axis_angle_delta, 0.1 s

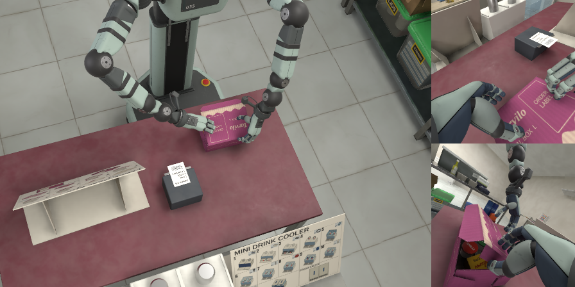R 462 -75 92, -5 47 -88, 61 71 35, 34, tips 13 16 105, 18 62 106, 4 62 105, -11 63 102. L 522 38 107, -47 -38 -80, -88 19 42, 64, tips 12 -1 104, 18 -78 105, 3 -77 105, -11 -78 102. Base. Camera 1289 -553 1876, -37 24 -90, 35 93 11

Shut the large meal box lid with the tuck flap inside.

right position: 0.0 0.0 0.0; rotation: -0.98 -0.13 -0.16 0.1; gripper: 3.3; thumb: 0.0 0.0 0.0; index: 0.0 0.0 0.0; middle: 0.0 0.0 0.1; ring: 0.0 0.0 0.0
left position: 0.1 -1.3 -1.5; rotation: 0.34 0.61 0.72 7.6; gripper: 6.5; thumb: 0.0 0.1 0.0; index: 0.0 0.0 0.0; middle: 0.0 0.0 0.0; ring: 0.0 0.0 0.0
